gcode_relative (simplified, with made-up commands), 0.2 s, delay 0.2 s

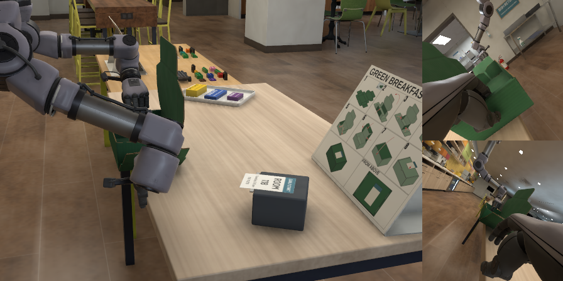R 291 -351 848, 0 44 -90, 16 89 43, 43, tips 15 18 124, 23 75 125, 5 76 125, -11 40 66, -27 38 59. L 334 128 852, 3 -28 -96, 1 96 -28, 5, tips 16 -35 123, 21 -55 125, 5 -55 126, -12 -44 55, -28 -40 51. Base. Camera 157 -1343 1345, 26 90 -35, 96 -28 1

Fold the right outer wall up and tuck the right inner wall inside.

T1 G91 G1 X11.1 Y4.9 Z4.6 A0.6 B-1.5 C2.6 S42.4
T1 M100 (little) -0.1 -0.2 1.0
T2 G91 G1 X0.0 Y0.0 Z0.0 A0.0 B0.0 C0.0 S0.0
